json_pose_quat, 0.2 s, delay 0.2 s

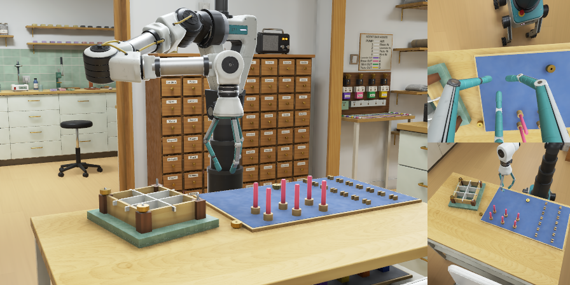R 400 -300 857, 0 0 -100, 69 72 0, 38, tips 0 -25 199, 22 12 200, -22 13 199. Base. Camera 1464 -1134 1145, -80 58 -16, 59 81 0
{"arm": {"position": [0.400, -0.300, 0.857], "rotation": [0.001, 0.371, 0.929, 0.001], "gripper": 0.038, "thumb": [0.000, -0.025, 0.199], "index": [0.022, 0.012, 0.200], "middle": [-0.022, 0.013, 0.199]}, "base": [0.000, 0.000, 0.000]}

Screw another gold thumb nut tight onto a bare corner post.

{"arm": {"position": [0.408, -0.225, 0.849], "rotation": [-0.001, -0.029, 1.000, 0.001], "thumb": [0.000, -0.026, 0.199]}}
